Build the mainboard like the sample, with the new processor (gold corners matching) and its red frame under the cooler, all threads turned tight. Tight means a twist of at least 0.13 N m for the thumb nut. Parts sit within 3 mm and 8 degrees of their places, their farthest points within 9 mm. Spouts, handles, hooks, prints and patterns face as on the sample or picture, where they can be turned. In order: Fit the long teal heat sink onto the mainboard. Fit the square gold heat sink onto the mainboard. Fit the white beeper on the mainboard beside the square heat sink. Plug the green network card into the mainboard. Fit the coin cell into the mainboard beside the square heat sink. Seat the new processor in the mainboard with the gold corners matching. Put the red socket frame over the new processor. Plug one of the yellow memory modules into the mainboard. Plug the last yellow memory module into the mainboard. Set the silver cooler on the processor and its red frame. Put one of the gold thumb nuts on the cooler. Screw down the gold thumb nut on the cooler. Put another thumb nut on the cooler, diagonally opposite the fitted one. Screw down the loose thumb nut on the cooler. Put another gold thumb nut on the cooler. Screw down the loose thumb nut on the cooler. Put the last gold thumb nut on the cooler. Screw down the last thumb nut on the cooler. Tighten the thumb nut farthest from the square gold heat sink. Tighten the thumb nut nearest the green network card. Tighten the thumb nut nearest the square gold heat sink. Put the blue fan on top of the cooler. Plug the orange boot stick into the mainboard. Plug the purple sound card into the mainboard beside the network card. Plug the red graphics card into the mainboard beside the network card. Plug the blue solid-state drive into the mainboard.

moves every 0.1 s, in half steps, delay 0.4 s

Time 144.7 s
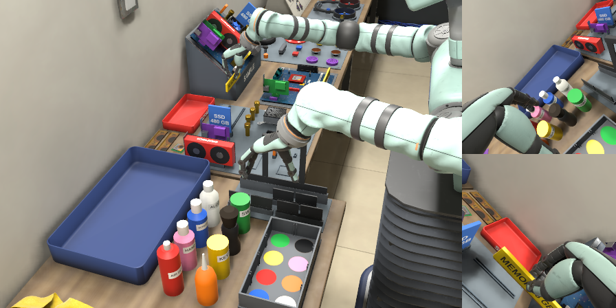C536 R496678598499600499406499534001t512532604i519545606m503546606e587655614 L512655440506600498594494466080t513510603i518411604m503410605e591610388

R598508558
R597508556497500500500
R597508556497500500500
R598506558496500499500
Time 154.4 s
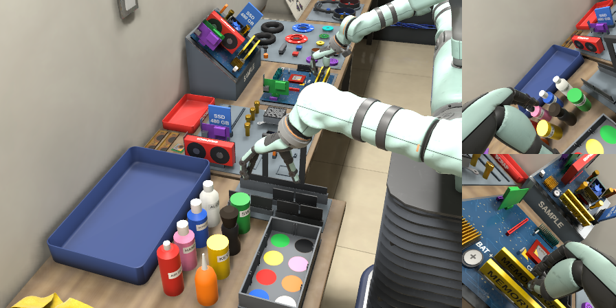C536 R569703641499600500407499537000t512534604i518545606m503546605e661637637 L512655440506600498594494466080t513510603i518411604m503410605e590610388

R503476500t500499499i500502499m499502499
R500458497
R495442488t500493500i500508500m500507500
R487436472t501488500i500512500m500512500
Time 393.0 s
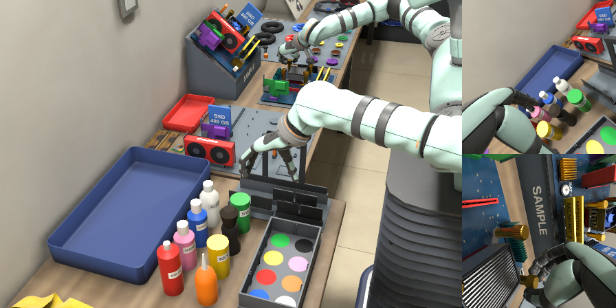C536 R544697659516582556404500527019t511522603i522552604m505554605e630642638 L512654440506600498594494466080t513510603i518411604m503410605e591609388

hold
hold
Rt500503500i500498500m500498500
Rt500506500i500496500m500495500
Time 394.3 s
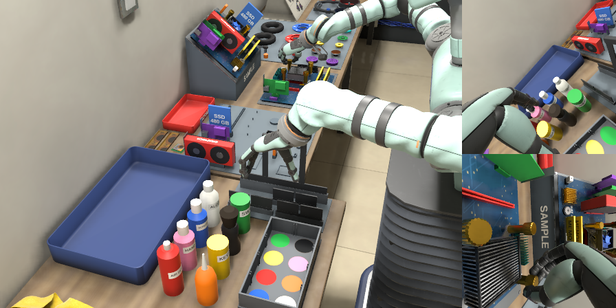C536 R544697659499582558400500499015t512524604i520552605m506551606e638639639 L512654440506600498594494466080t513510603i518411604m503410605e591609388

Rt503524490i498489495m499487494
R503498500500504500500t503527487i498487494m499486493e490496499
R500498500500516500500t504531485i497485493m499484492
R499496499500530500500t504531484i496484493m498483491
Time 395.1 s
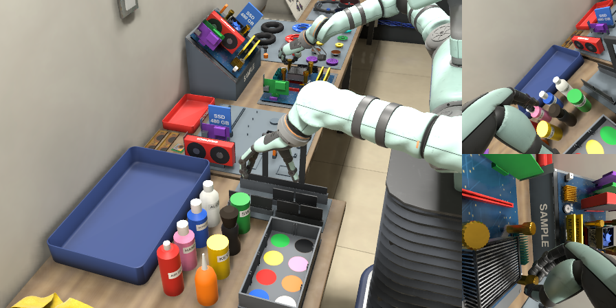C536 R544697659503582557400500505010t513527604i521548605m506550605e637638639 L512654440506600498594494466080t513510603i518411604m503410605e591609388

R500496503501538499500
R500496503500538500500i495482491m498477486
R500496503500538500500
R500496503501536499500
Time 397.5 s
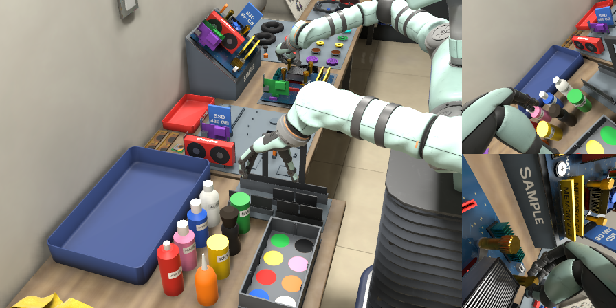C536 R544697659530582549415500553012t511525604i522547604m506551605e622644637 L512655440506600498594494466080t513510603i518411604m503410605e591609388

R506498500500462500500t502496501i499510501m500506501
R504496498499462501500t502498501i498509501m500503501
R505496497497466500500i498503501
R504496498500478500500
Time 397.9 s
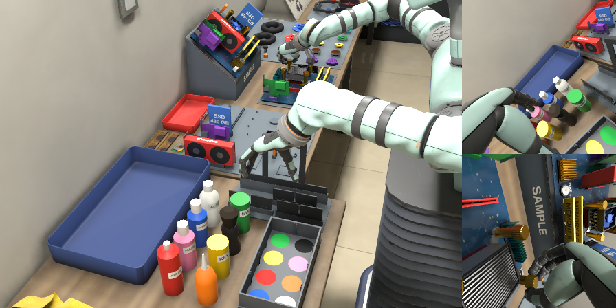C536 R544697659515581556404500527017t510523603i522550604m506554604e630642638 L512654440506600498594494466080t513510603i518411604m503410605e591609388

R503498500
hold
Rt500503500i500498500m500497500
Rt500505500i500496500m500495500
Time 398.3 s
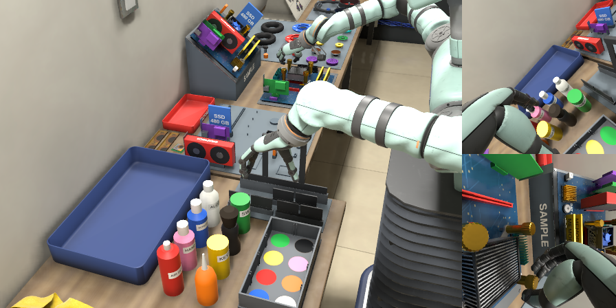C536 R544697659500582558400500501027t512520604i520559605m506558605e638639639 L512654440506600498594494466080t513510603i518411604m503410605e591609388

Ri500496500m500495500
Rt500504500i500496500m500495500
Rt500504500i500496500m500495500
Rt500499500i500496500m500495500
Ri500495500m500499500
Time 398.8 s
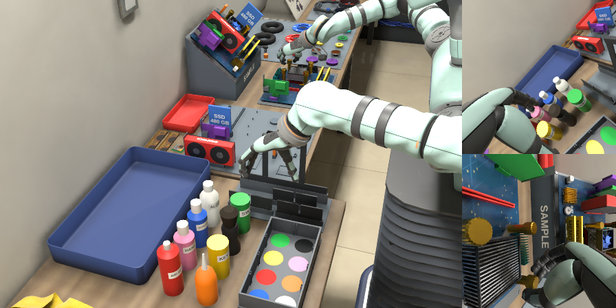C536 R544697659499581558400500499022t512522604i520557605m506556605e638639639 L512654440506600498594494466080t513510603i518411604m503410605e591609388

Ri500495500
Rt500501500i500498500m499498499
Rt502519494i498492497m499489496
Rt505536483i497484492m498482490
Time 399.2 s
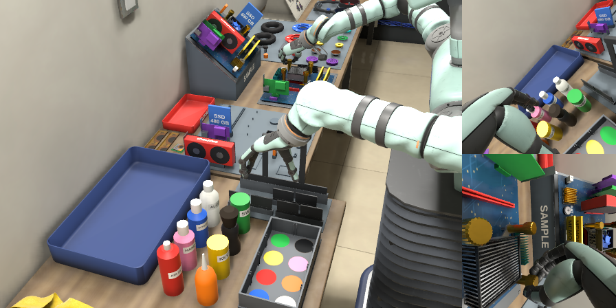C536 R544697659499581558400500499015t512524605i520552605m506551606e638639639 L512654440506600498594494466080t513510603i518411604m503410605e591609388

Rt507544471i495478487m498477485
R503496500500502500500t505538478i496481490m497480487
R501498499500516500500t504535481i495484493m496481489
R499498499500530500500i496484492
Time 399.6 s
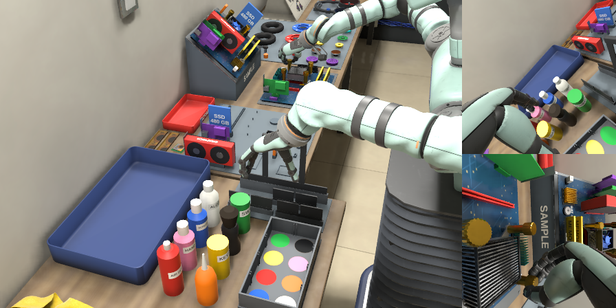C536 R544697659499581558400500499011t513525604i520549605m506550606e638639639 L512654440506600498594494466080t513510603i518411604m503410605e591609388

R497496500500536500500t505531484i497485493m498483490
R499496499500538500500i496487494
R500496500500538500500t507536480i493488495m498480489
R499494501500538500500t509539476i495485493m500478487e458508493
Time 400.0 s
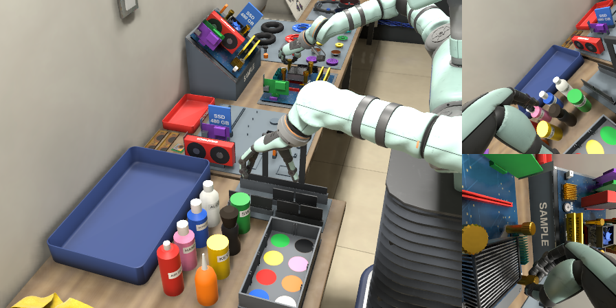C536 R544697659504582558400500508010t512527604i520548605m506550605e637639639 L512654440506600498594494466080t513510603i518411604m503410605e591609388

R499494501501538499500t511542472i495482491m500477485
R500494506503538500500i497481490m499476484
R502494504501538501500
R503496503500536500500
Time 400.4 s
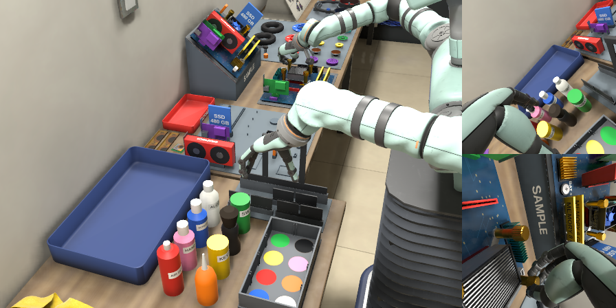C536 R544697659520582553406500535009t509527604i520547604m504550605e630643638 L512654440506600498594494466080t513510603i518411604m503410605e591609388

R503496500501522499500
R503496500501508499500i495483491m498477485
hold
Rt513543470i495484492
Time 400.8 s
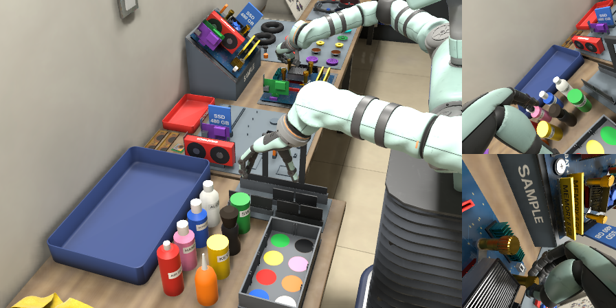C536 R544697659534582546420499560009t509527604i521546604m505549605e622645636 L512654440506600498594494466080t513510603i518411604m503410605e591609388

R503496500500500500500
hold
hold
hold
Rt513541475i495486493m499480488
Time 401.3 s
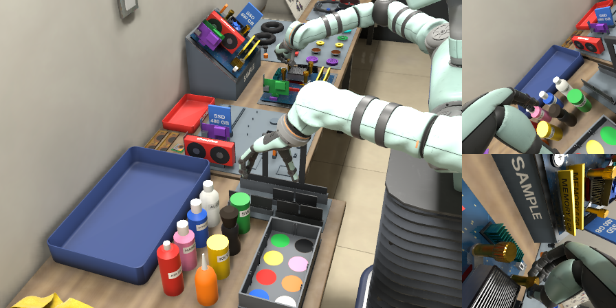C536 R544697660537582544424499565008t508526604i521546603m505549605e618645636 L512654440506600498594494466080t513510603i518411604m503410605e591609388

R504496498t505518494i498494498m499491496
R504494498500502497500t500499500i500501500m501500500
Rm501501500
Rt500498500i499502500m501501500
Rt500499499i500502500m500501499
Rt500496499i500504500m500503499
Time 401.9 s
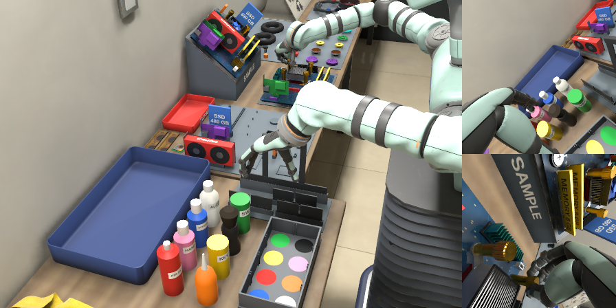C536 R544697660536582544424499565008t509526604i523545603m505549605e619645636 L512654440506600498594494466080t513510603i518411604m503410605e591609388

Rt502494500i500510501m499508499
Rt503496501i498513502m499509500
Rt503498501i498509501m500504500
Rt502500501i498502501
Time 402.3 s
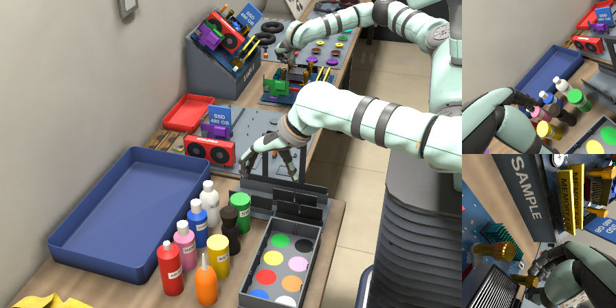C536 R544697659538582544424500565014t508524604i522549604m506552606e618645635 L512654440506600498594494466080t513510603i518411604m503410605e591609388

Rt502501500
R503494500
R503482500
R501468499
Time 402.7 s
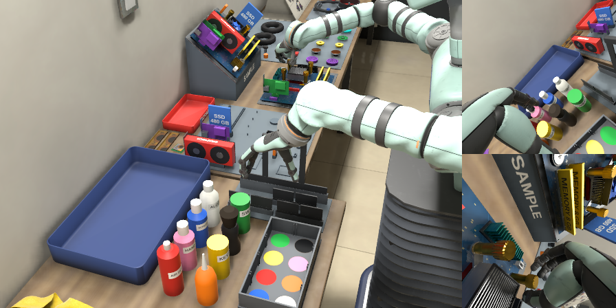C536 R544697659538582544424500565029t511519604i521560605m505560605e618645635 L512654440506600498594494466080t513510603i518411604m503410605e591609388

R501460496500496500500
R499460492499490501500
R498464485497484503500
R497470476496476502500
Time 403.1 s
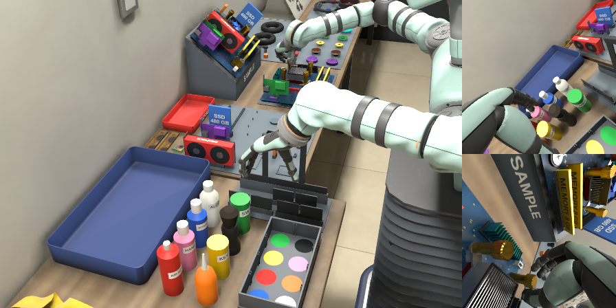C536 R544696659538582544424500565026t513520604i520559606m505559605e618645636 L512654440506600498594494466080t513510603i518411604m503410605e591609388

R495474472496470502500
R495478469496468502500
R494480468497466503500
R494480468499466501500
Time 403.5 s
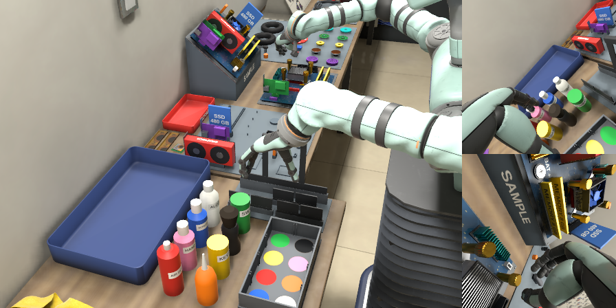C536 R543688658534582546420500560026t513520604i520559606m505559605e621641636 L512654440506600498594494466080t513510603i518411604m503410605e591609388

R494484468500466500500
R494488468503466500500
R494496471503468500500
R496506475503470500500
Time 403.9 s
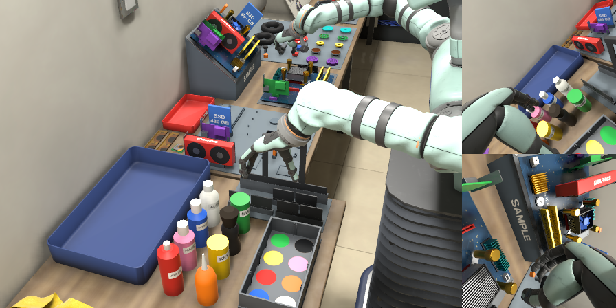C536 R541683651521584550408500539026t513520604i520559606m505559605e626639637 L512654440506600498594494466080t513510603i518411604m503410605e591609388

R497522479503476500500
R499536483503482500500
R499548489
R500554497500496500500
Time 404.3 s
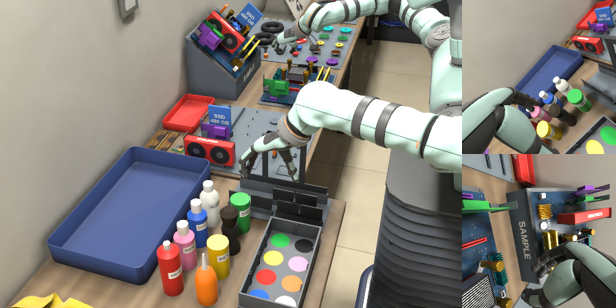C536 R539681644508583555401500514026t513520604i520559606m505559605e630638638 L512654440506600498594494466080t513510603i518411604m503410605e591609388

R501544499
R503530500
R503514500
hold
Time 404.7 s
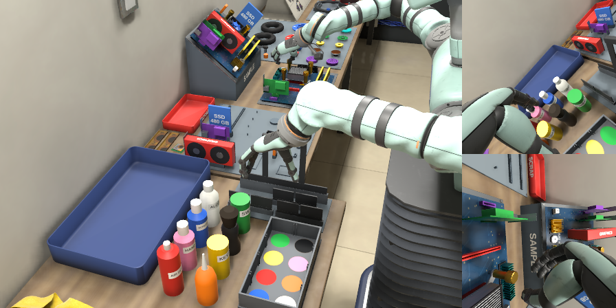C536 R538689641500582558400500500026t513520604i520559606m505559605e631641638 L512654440506600498594494466080t513510603i518411604m503410605e591609388

hold
Ri500497499m500499500
Rt500504500i500494499m500496500
Ri500495500
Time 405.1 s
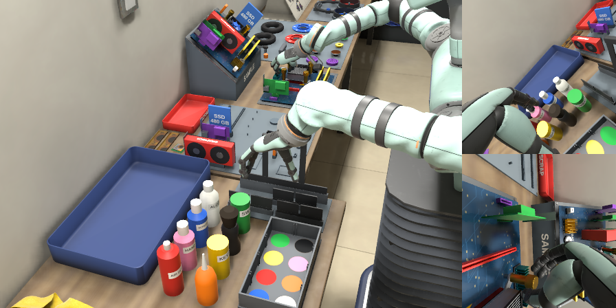C536 R538697641500582558400500499026t513520604i520559606m505559605e630644638 L512654440506600498594494466080t513510603i518411604m503410605e591609388

Ri500496500m500496500
Rt500503500i500496500m500496500
Rt500503500i500495500m500496500
Rt500504500m500496500
Rt500499500i500501500m500495500
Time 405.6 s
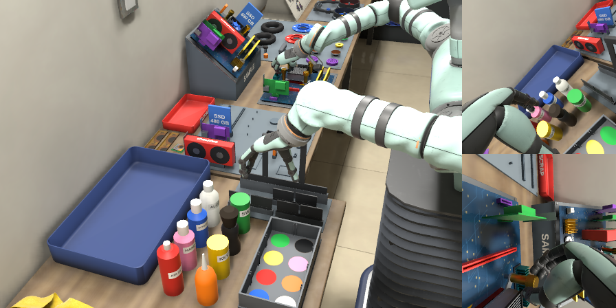C536 R538697641500582558400500499019t513523604i520554605m505556605e630644638 L512654440506600498594494466080t513510603i518411604m503410605e591609388

Rt500502500i499498500m500499500
Rt500507498i499496499m500498499
R503498500t501511497i499494498m500497498
Rt501510497
Rt501510497i499494498m499495498
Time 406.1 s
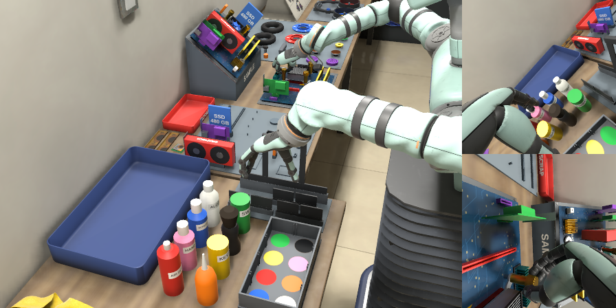C536 R538697641500582558400500499015t513524605i520551605m506551606e630644638 L512654440506600498594494466080t513510603i518411604m503410605e591609388

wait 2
Rt501514496i499492498m500493497
R501496501t503525490i498487495m500488494
Rt505536480i496481491m499482490
R501498501500504500500t505537480i496481491
R500498500500516500500m498482490e481502497
R500498500500530500500
R499496501501536501500t506537479
R499496504503538500500t508540475i496480490m498479488
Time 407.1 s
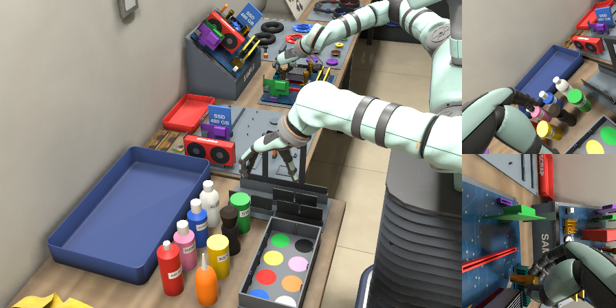C536 R538697641500582557400500499010t513527604i522549605m506550605e630644638 L512654440506600498594494466080t513510603i518411604m503410605e591609388

R499496504501538499500t509544470i496479489m498478486
R500496506500538500500t510544470
R500496506501538501500i496481490
R502494504503540500500t512544470
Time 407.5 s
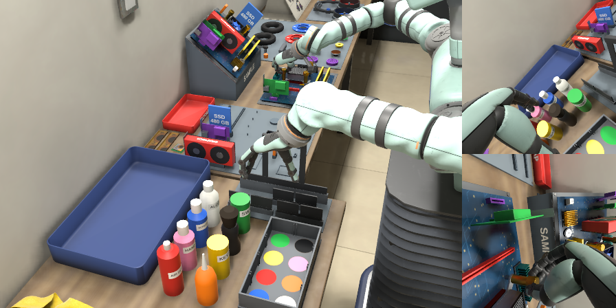C536 R537697640510582556402500518010t511527604i520547605m506550605e625646637 L512655440506600498594494466080t513510603i518411604m503410605e591609388

R503494505501540499500
R503494505500536500500
R504494504501522499500t514544469
R507494504501508499500
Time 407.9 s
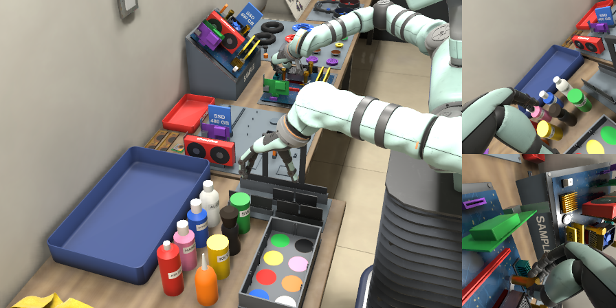C536 R537697641525582551410500544008t508527604i520545604m505550604e616649635 L512655440506600498594494466080t513510603i518411604m503410605e591609388

R507494504
hold
R504496501500500500500
hold
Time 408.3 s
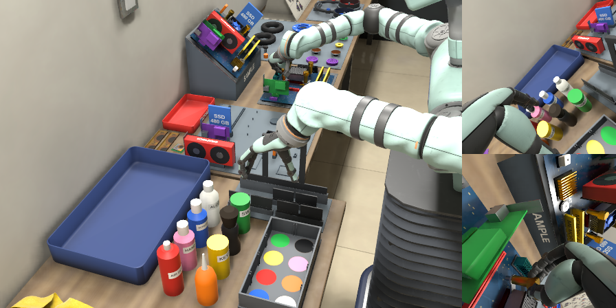C536 R537697641537582544423500564008t508527604i520545604m505550604e609650632 L512655440506600498594494466080t513510603i518411604m503410605e591609388

hold
R504496501t515544469m498477487
R503496500500500500500
hold
hold
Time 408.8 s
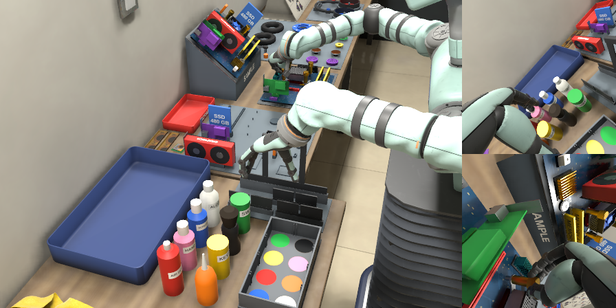C536 R537697641536582544423499564008t508527604i520545604m505551604e609650632 L512654440506600498594494466080t513510603i518411604m503410605e591609388

Rt508540472i496481490m498475485
Rt503535475i496481489m498474483
R504498504500498500500t502529483i497485493m499480489
R507496504501488499500t500511496i499495498m500493497
R510496506503474500500t500499500i500501500m501500500
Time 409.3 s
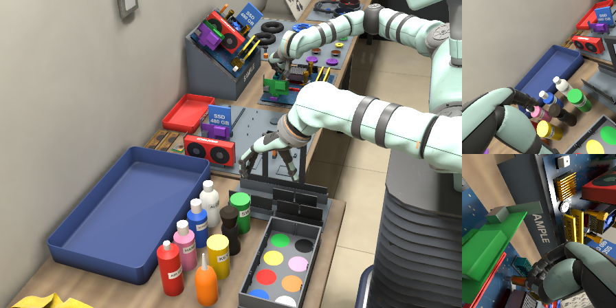C536 R537697640536582544423500564002t519534602i520545604m505551605e609650631 L512655440506600498594494466080t513510603i518411604m503410605e591609388

R513494506501464501500t500498500i501501500m501501500
R512498505501462501500t499498500i500502500m500502500
R509498505501462501500t498497500i500502499m500502499
R509498505500462500500t496492501i500506500m500506500
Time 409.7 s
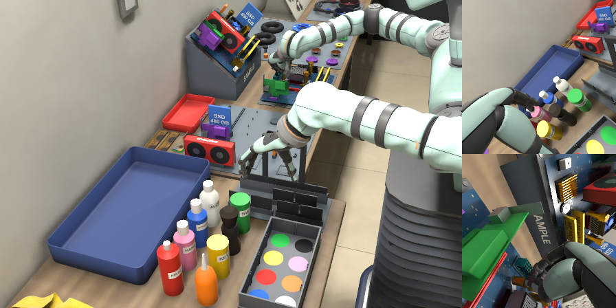C536 R536697640535582545421501561002t519534602i519545605m504551605e610650632 L512655440506600498594494466080t513510603i518411604m503410605e591609388

R507498504500462500500t493487502i500510500m500507500
R506498502500462500500t490487502i500510500m500504500
R506498502500462500500t491490501i500506500
R506498500500464500500t496498501i500501501m500499500
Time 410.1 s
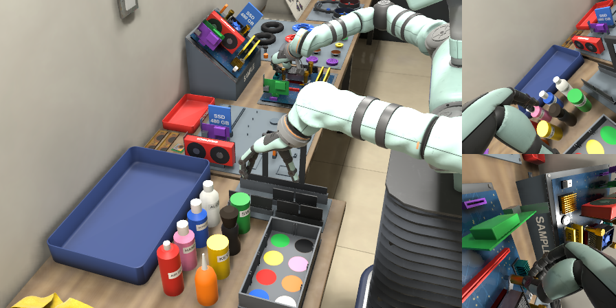C536 R537697640521582554407500537007t522532602i520549605m505554605e619648636 L512654440506600498594494466080t513510603i518411604m503410605e591609388

R504496498499478501500t500501500
R501496499499492501500t501503500i500499500
hold
Rt500503500i500496500m500497500
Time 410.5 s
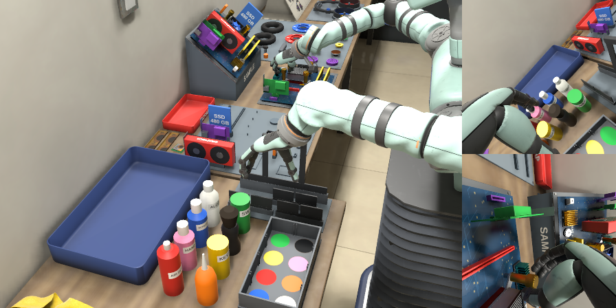C536 R538697641506581558400500510028t513519604i520559605m505559605e627646638 L512654441506600498594494466080t513510603i518411604m503410605e591609388

Rt500504500i500495500m500495500
Rt500504500m500495500
Rt500504500i500494500m500495500
Rt500503500i500495500m500495500
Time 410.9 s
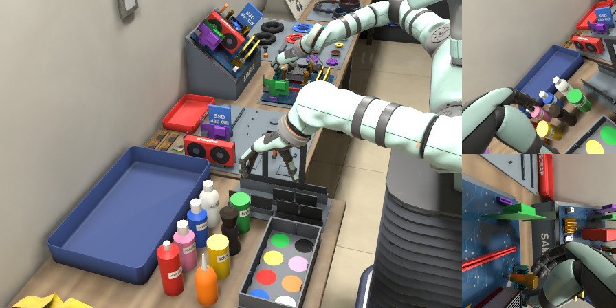C536 R538697641499582558400500499026t512520604i520558605m505558605e630645639 L512654440506600498594494466080t513510603i518411604m503410605e591609388

Rt500499500i500495500m500495500
Ri500499500m500495500
Rt501509498i499495498m500496498
Rt503528489i497486494m499488493
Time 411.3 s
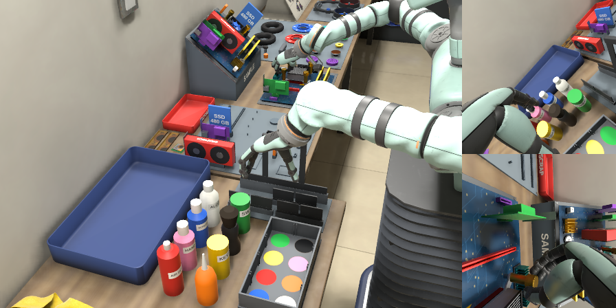C536 R538697641499582558400500499017t513524604i520553605m505553605e630645639 L512654440506600498594494466080t513510603i518411604m503410605e591609388

Rt506540478i496479490m499482488
R503496500500502500500t504533483i497483492m499485491
R501496499500516500500t504533484i497482492m500484492
R499496499500530500500t504533483i497481491m500484491
R499496499500536500500t506537479i496479490m500482489
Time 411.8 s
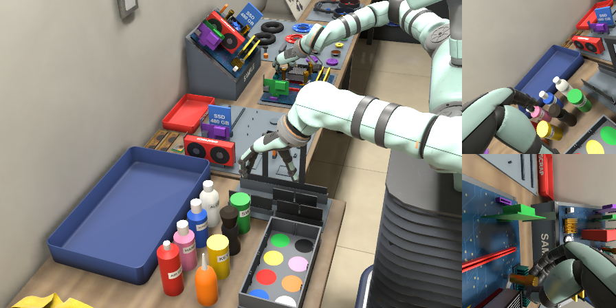C536 R537697641499582558400500499012t513525604i520550605m505549605e630645639 L512654440506600498594494466080t513510603i518411604m503410605e591609388

R499496501500538500500t508540474i497477488m501481487
R500494500501538499500t509543472i498476487m499479486e455508487
R501496499501538499500i495478489m498480487
R500496500501538499500t510543472
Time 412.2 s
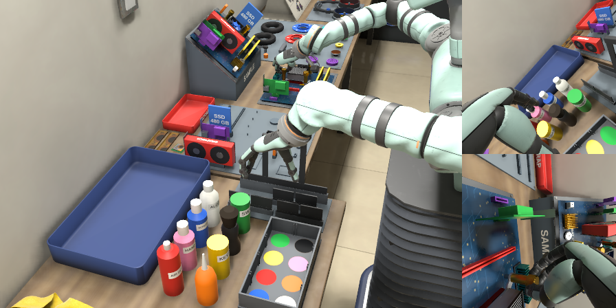C536 R538697641506582557401500511010t511527604i518549605m503548605e627646638 L512654440506600498594494466080t513510603i518411604m503410605e591609388

R501496501501538499500t511543471
R503494500501538499500
R504494501501536499500
R506494500501524499500t514544471i496480490
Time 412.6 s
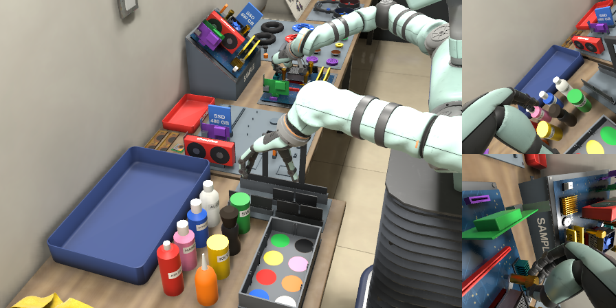C536 R537697641522582553408500538009t509526604i520547604m505548604e619648636 L512654440506600498594494466080t513510603i518411604m503410605e591609388

hold
hold
R504494498500500500500
hold
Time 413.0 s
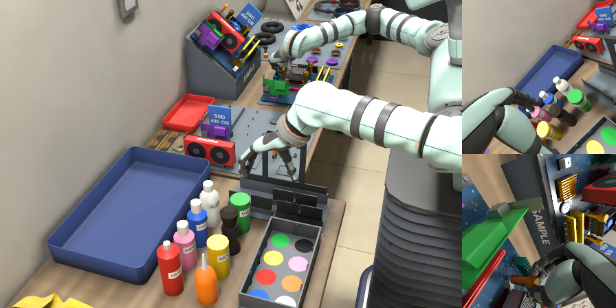C536 R537697641535582545421500562009t507526604i520546604m505548604e610650632 L512655441506600498594494466080t513510603i518411604m503410605e591609388

Rt515544470i496480489
hold
R503496497500500500500
R503496497
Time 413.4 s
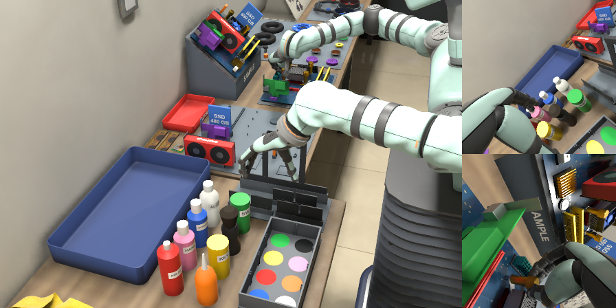C536 R537697641536582544424499565009t507526604i519547604m505548604e610651632 L512654440506600498594494466080t513510603i518411604m503410605e591609388

hold
Rt516544469
Rt516544470i495482490m498480488
R504496498t508524491i497491496m499490495
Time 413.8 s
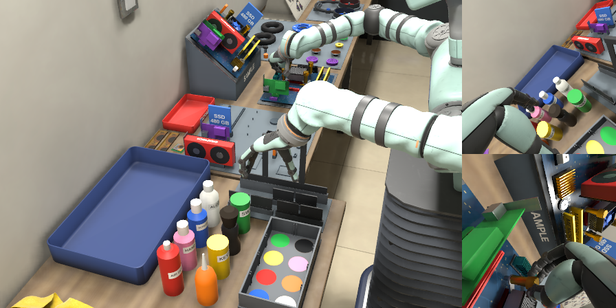C536 R537697641535582544423498564008t508526604i521546604m505548604e610651632 L512654441506600498594494466080t513510603i518411604m503410605e591609388

R506494500500502497500t499500500i500499500m500499500
Rt500499500i500501500m500501500
R506494500500502497500t500498500i500501500m500501500
R506496500t500499499i500501499m500501499
Rt500497499i500502499m500502499
Rt502494500i500509500m500508500
